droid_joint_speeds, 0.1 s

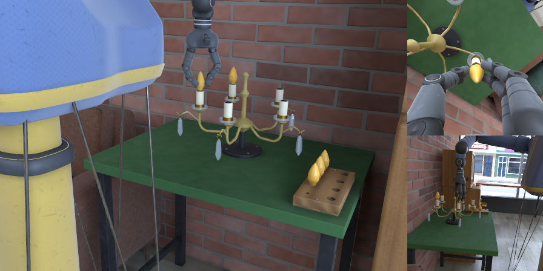R joints 102 16 -114 112 -67 4 52, 641 38 256, 0 0 -100, -67 74 1, 21, tips 0 -22 176, 15 20 178, -15 23 178. Torso joints 833. Base. Camera -544 -728 520, 80 51 -32, 54 -84 2

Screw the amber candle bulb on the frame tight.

[-0.15, 0.03, 0.17, -0.02, -0.19, -0.09, 1.81, 0.96, 0.000, 0.000, 0.000, 0.000, 0.000, 0.000, 0.000, 0.000, 0.000, 0.013, 0.000, 0.000, 0.00]
